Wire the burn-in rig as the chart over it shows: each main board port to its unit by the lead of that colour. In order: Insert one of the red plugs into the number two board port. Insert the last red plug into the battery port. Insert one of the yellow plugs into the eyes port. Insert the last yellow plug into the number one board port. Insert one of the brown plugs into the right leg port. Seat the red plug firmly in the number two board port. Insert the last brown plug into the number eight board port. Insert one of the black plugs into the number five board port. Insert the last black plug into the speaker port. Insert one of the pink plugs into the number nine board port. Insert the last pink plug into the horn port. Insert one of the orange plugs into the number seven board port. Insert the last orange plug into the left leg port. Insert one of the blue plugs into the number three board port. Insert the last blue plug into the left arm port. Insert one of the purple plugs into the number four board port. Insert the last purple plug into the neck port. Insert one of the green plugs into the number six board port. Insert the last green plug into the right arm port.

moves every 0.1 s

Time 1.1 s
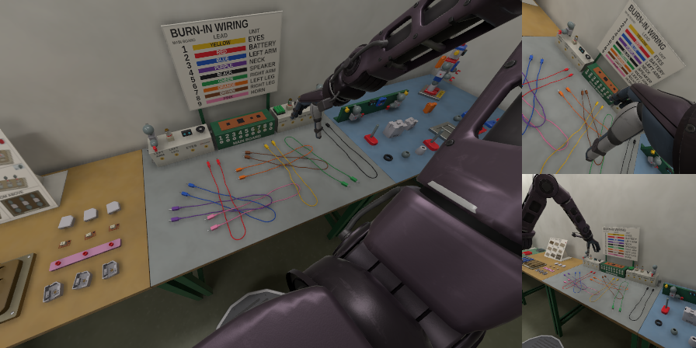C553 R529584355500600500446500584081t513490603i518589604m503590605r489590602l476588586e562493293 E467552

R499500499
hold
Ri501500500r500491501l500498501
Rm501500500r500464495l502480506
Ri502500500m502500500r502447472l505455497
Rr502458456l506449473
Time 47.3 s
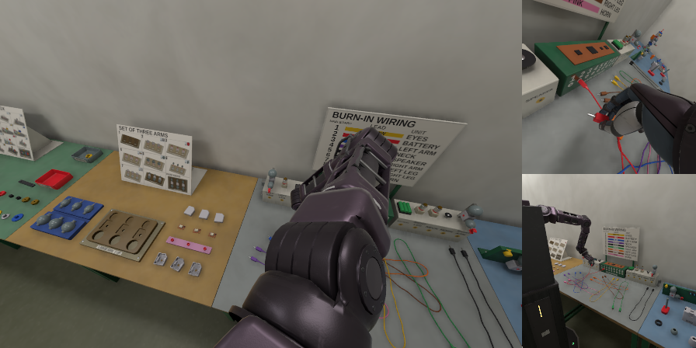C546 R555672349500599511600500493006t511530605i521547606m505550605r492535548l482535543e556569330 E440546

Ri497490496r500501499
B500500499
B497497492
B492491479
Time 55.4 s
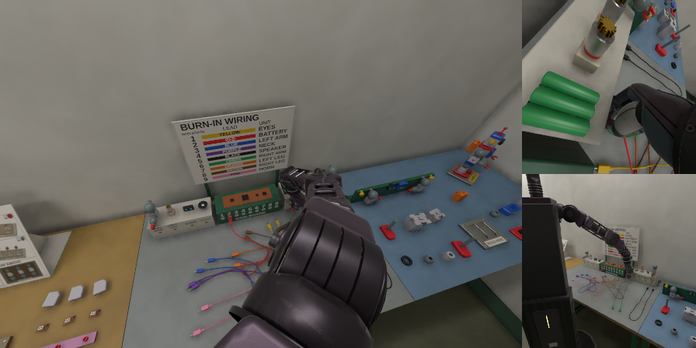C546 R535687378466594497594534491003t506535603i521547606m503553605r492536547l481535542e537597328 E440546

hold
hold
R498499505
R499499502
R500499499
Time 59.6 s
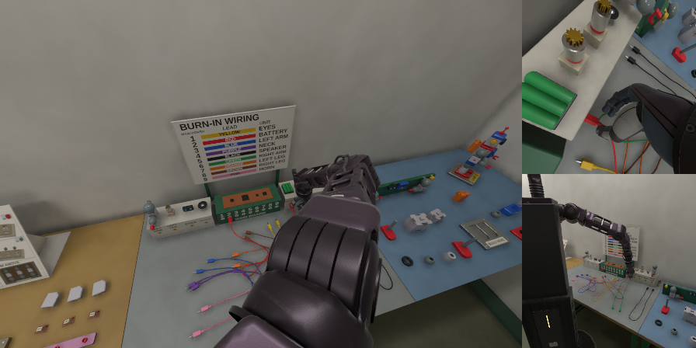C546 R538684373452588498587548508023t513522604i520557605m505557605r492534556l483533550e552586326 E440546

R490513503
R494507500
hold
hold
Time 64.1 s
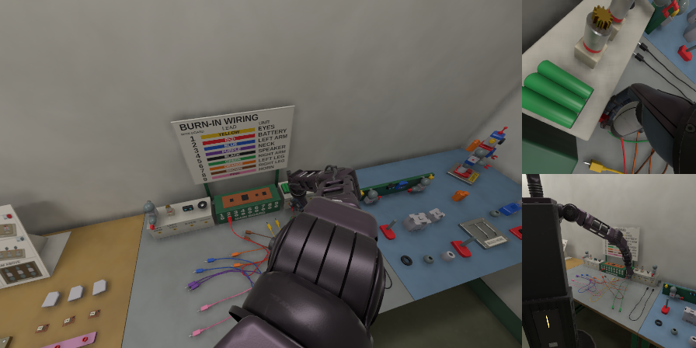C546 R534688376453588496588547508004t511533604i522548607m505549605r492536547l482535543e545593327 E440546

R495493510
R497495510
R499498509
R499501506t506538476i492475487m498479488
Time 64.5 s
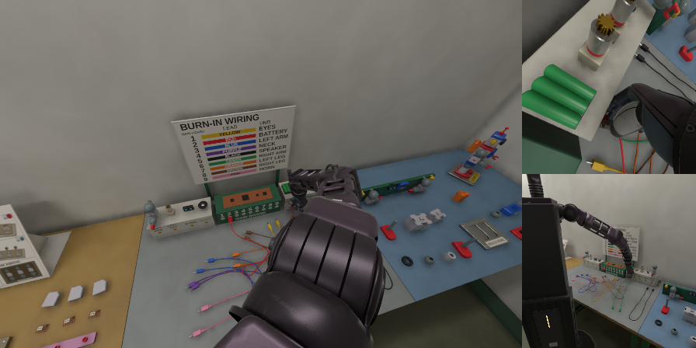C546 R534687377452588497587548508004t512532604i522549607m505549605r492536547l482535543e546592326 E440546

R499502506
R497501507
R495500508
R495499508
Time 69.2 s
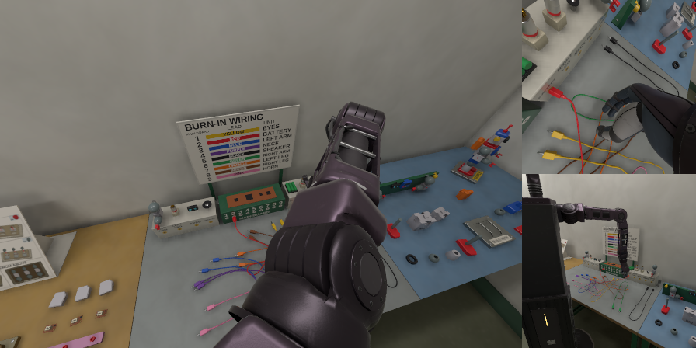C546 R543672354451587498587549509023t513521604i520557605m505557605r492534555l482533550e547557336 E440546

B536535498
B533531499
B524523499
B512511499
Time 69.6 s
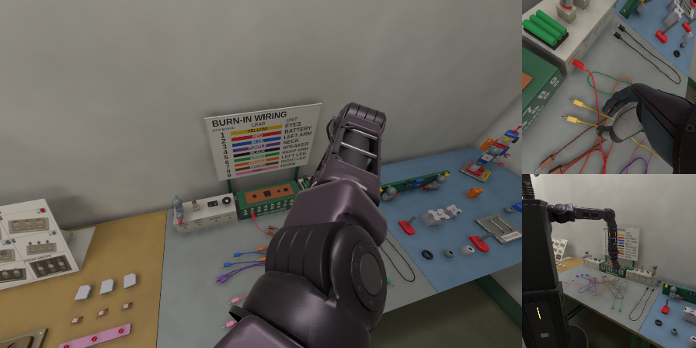C546 R546672355452588498587548509023t513521604i520557605m505557605r492534555l482533550e552558336 E440546

hold
hold
hold
hold
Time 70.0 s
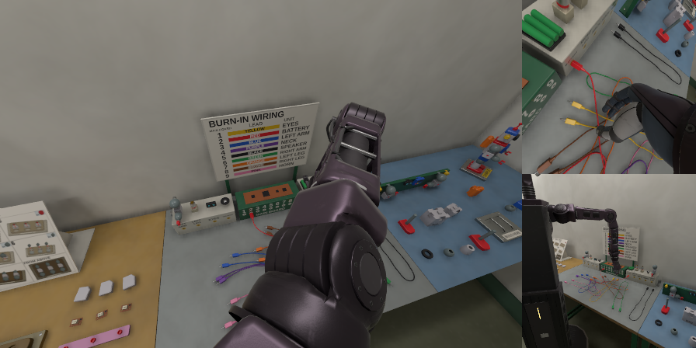C546 R544672354451587498587549509023t513521604i520557605m505557605r492534555l482533550e547558335 E440546

hold
hold
hold
hold
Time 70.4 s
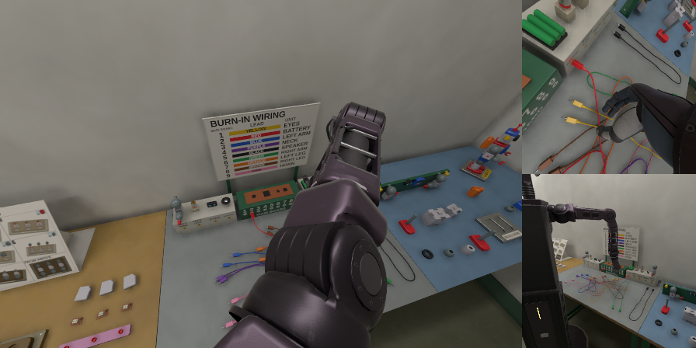C546 R545672354452588498587548509023t513521604i520557605m505557605r492534555l482533550e548558336 E440546

R497500500501497494500
R495501501503495487500
R492502504506492481500
R492503505508490479500
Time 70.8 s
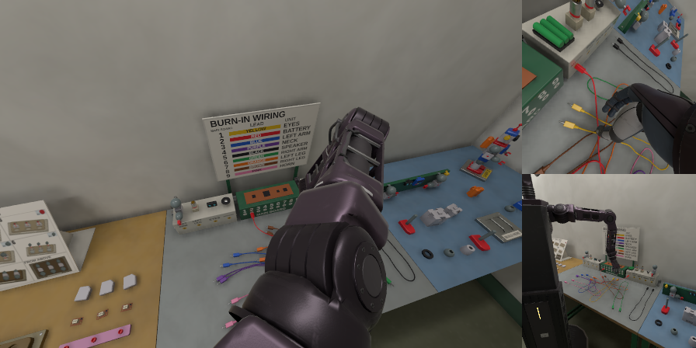C546 R544673356468595499593532518023t513521604i520557605m505557605r492534555l482533550e550560334 E440546

R492504506510489477500
R493506506511489478500
R493515507509492483500
R494523506506495489500
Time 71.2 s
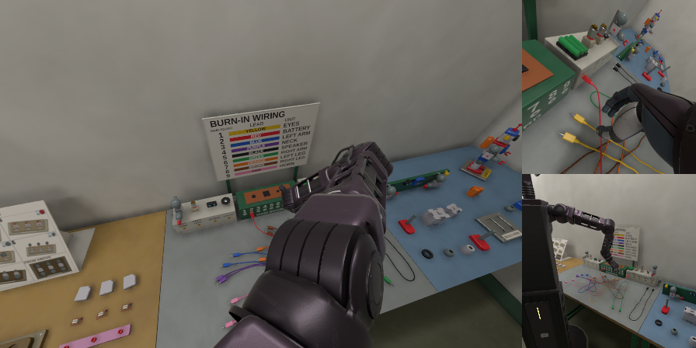C546 R542676359491599507595506531023t513521604i520557605m505557605r492534555l482533550e556576327 E440546

R496519503503498494500
R498509500
hold
hold
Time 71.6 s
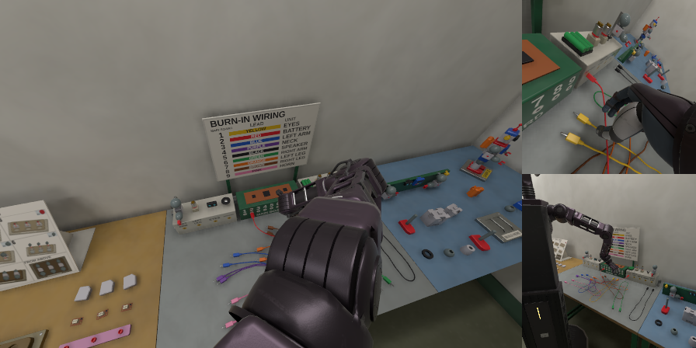C546 R542681360496599510594500533023t513521604i520557605m505557605r492534555l482533550e556585324 E440546

hold
R500509506t500499500i500502500m500502500
R501520512
R501532514i500501500
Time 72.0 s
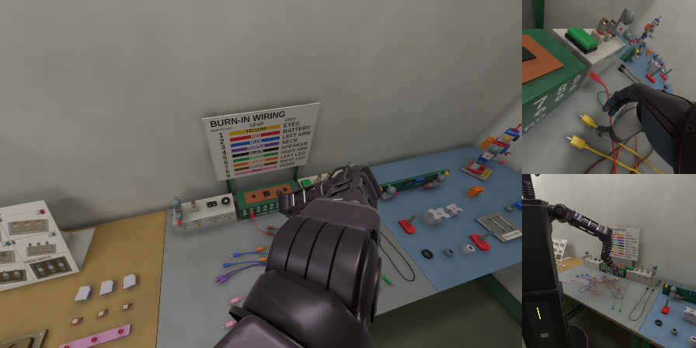C546 R542686363496599510594500533026t513521604i520559605m505559605r492534555l482533550e554589323 E440546

R501537511
R500532506
R499521502
R499509500
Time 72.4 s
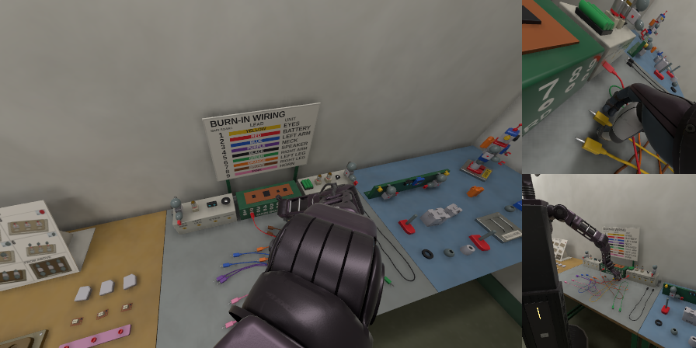C546 R542697365496599510594500533026t512520604i520558605m505559605r492534555l482533550e548601318 E440546

hold
R499501499
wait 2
Rt500505500i500495500m500496501
hold
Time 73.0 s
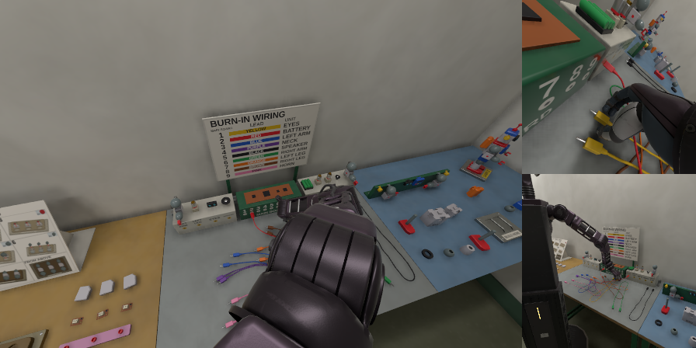C546 R542697365497599510594500533024t513521604i520557605m505558605r492534555l482533550e547602318 E440546

Rt500505500i500495500m500496500
Rt500504500i500495500m500495500
Rt500504500i500495500m500495500
Rt500504500i500495500m500496500
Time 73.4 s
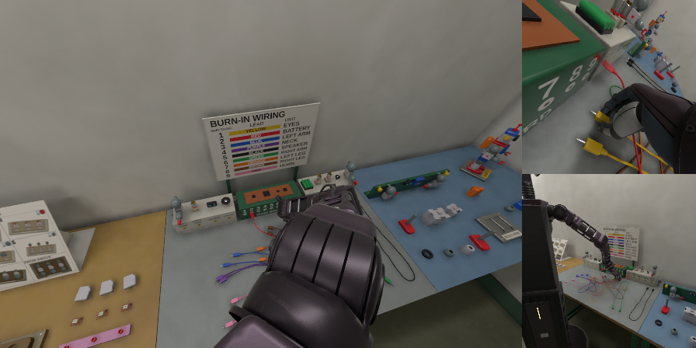C546 R542697365497599510594500533012t513527605i520551605m505553605r492534555l482533550e547602318 E440546

Rt500504500i500495500m500496500
Rt500499500i499500500m500496501
Rm500496500
Rt501507498i499495498m500499499
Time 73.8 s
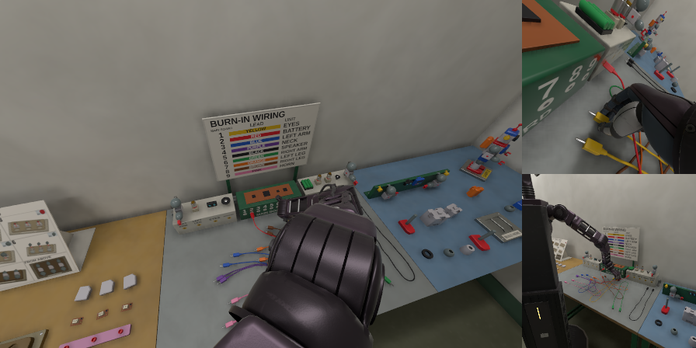C546 R542697366497599510594500533011t512526605i520550606m506550605r492534555l482533550e547602318 E440546

Rt501514496i499492498m499497498r500500498l500501498
Rt502520493i498489497m499494497l501500498
R499496499t502520493i498489496r500500498l501500498
R498488498m500493497r500500498l501500498
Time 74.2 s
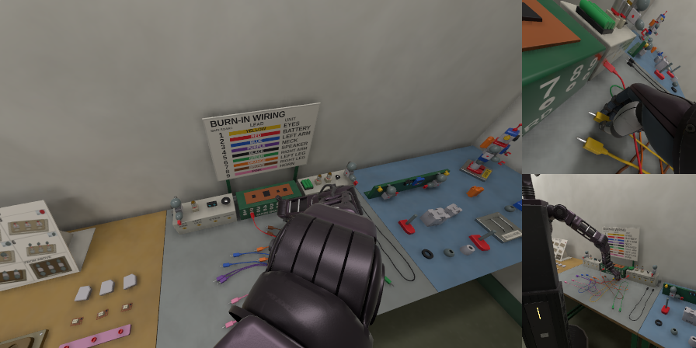C546 R542697365496599510594500533006t512530604i520548606m505550604r492534553l482533548e547601318 E440546

R492474495499501502500t503515494i498490496m500495497r500500498
R481458489497502505500t503513496i498492497m500496498r500500498l500500498
R468452482494503509500t503515495m500495498r500500498l500500498
R456456476492504512500t503516494i498490496m500494497r500500498
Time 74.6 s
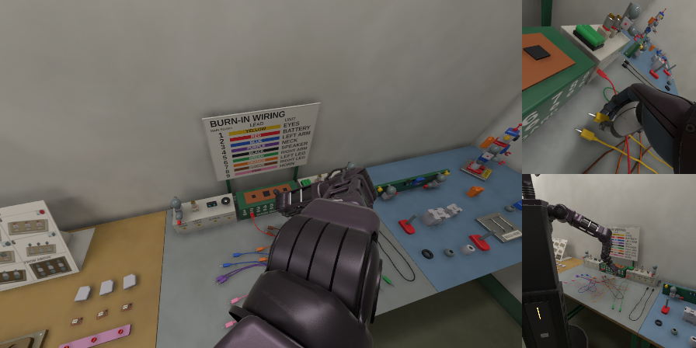C546 R536683362490599507595507531006t511530604i520548606m505550604r492534551l482533546e553588324 E440546

R448467473491505515500t503518493m500493497r500500498l500500498
R443477472491506517500m499492497r500500498l500501498e500491504
R440486472490506518500r500501498e496501502
R437493471490505519500e492511500
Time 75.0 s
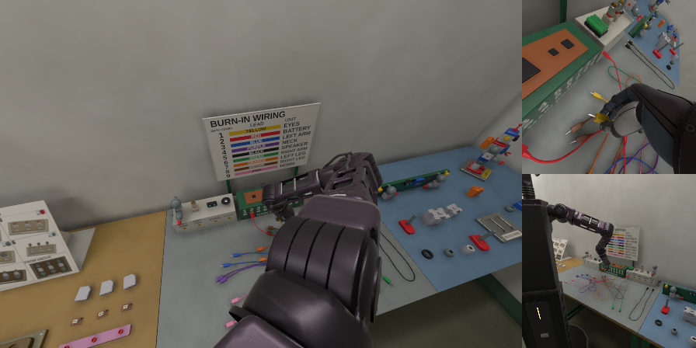C546 R514673351470595498593530522006t510530604i520548606m505550605r492534548l482534543e553583326 E440546

R437498471491505519500e489518498
R437501470492505519500
R437504470493505519500t505518493r499501499l500501499
R438507470494504518500
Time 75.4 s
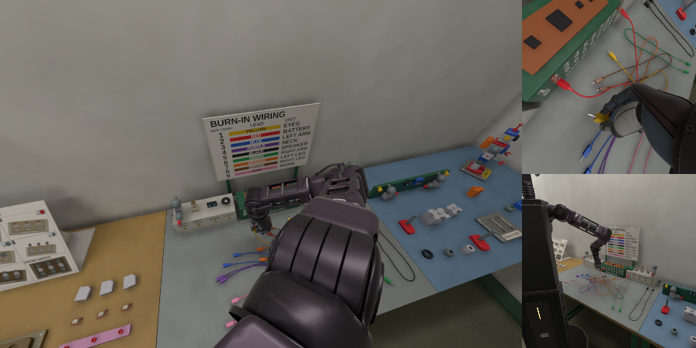C546 R489673340447584491583554512006t511530604i520548606m505550605r492535548l482534543e549592324 E440546

R439513470495503516500
R441519472496503515500
R446523478497503512500
R456525489498502509500
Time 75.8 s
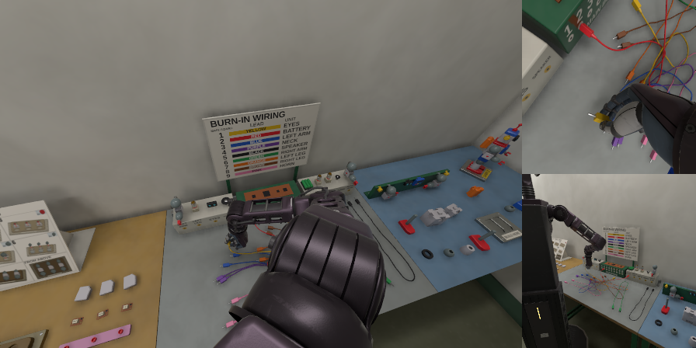C546 R466680330431571489571570505006t511530604i520548606m505550605r491536547l482535542e539607318 E440546

R471520497499501505500
R486511500
R496503500501500501500
hold
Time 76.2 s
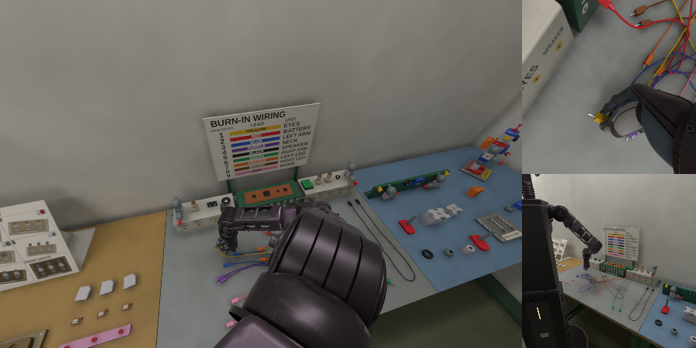C546 R458685329428568489568573504006t511530604i520548606m505550605r491536547l482535542e533612315 E440546

hold
hold
R496499514498503500500
R493499527497505499500
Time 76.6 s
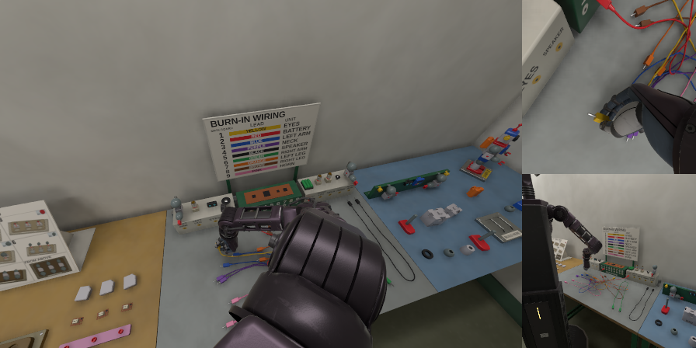C546 R458685331427568489568573503006t511530604i520548606m505550605r491536547l482535542e532612315 E440546

R490498536496507499500
R490498534496507498500
R492498529496506499500
R494499522497504499500
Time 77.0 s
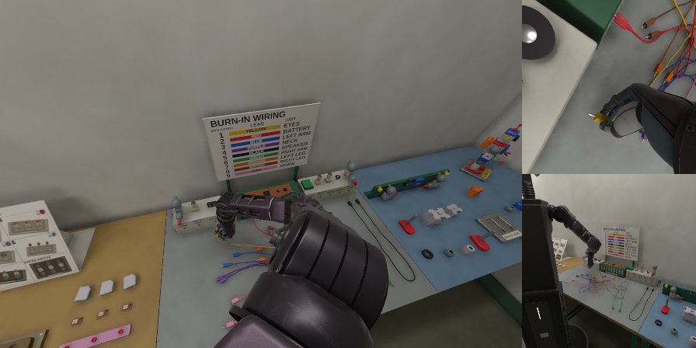C546 R455684344428568492569572493006t511530604i520548606m505550605r491536547l482535542e524611318 E440546

R497499512
hold
R500499500
R500500499501501500500
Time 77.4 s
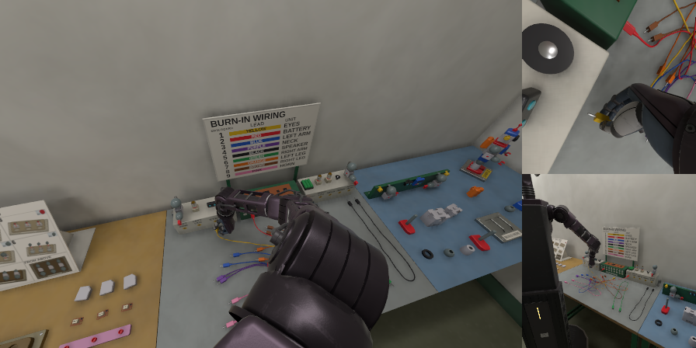C546 R454684347428568492569572491006t511530604i520548606m505550605r491536547l482535542e521611319 E440546

hold
hold
hold
R498503503499499500500
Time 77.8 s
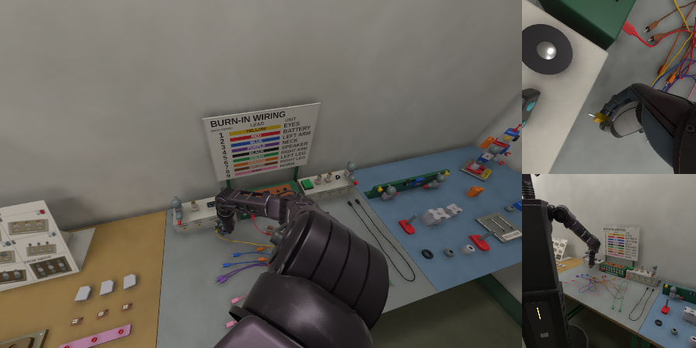C546 R454684348428569493569572490006t511530604i520548606m505550605r491536547l482535542e522611319 E440546

R497507505
R497508506
R497507504
R498503504
